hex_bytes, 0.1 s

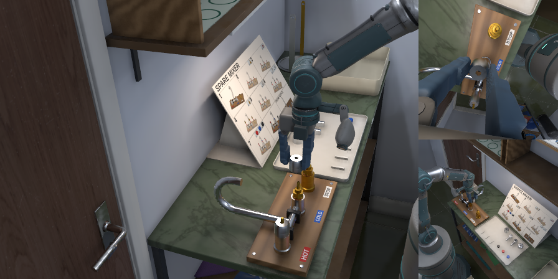R 185 760 1022, 0 100 1, 91 1 -40, 36. Base. Camera 924, -4 55 84, 100 8 0

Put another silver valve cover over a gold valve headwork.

766831811800800800B60800800800
